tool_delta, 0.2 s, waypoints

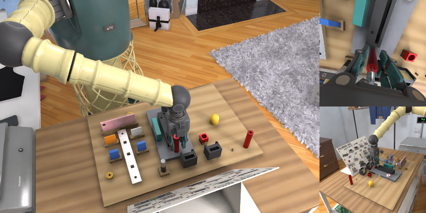R 30 806 573, 0 100 0, 97 0 25, 32. Base. Camera 894, -3 73 69, 100 4 0

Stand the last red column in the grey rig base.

R499500474 B500500500
